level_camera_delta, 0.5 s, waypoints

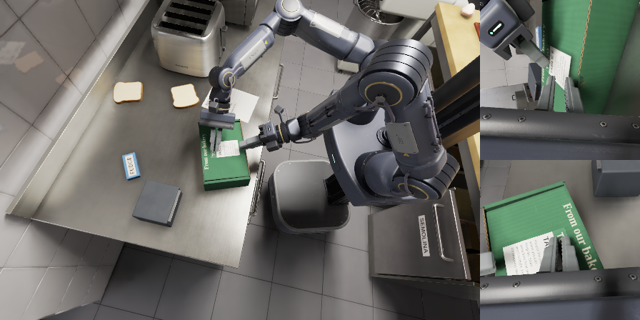R -35 688 359, -9 70 -71, -99 -1 12, 6. L 65 680 366, -89 45 -12, 44 89 6, 13. Base. Camera 783, 7 91 41, 100 -7 0

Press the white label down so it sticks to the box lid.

R530497504501500499502 L538457421500522484517 B500500500
